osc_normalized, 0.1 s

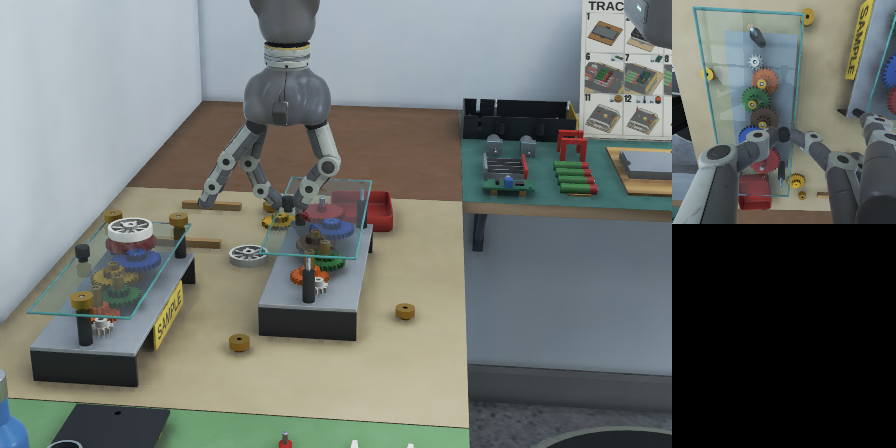R 618 214 140, 1 0 -100, 100 2 1, 10, tips 0 -18 175, 30 105 172, 0 15 178, -30 105 172. Base. Camera 400 1452 603, 11 -92 -37, -99 -13 1

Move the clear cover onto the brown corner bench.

[0.000, 0.000, 0.000, 0.000, 0.000, 0.000, 1.00, 0.000, 0.000, 0.000, 0.000, 0.000, 0.000, 0.000, 0.000, 0.000, 0.000, 0.000, 0.000, 0.000, 0.000, 0.000]
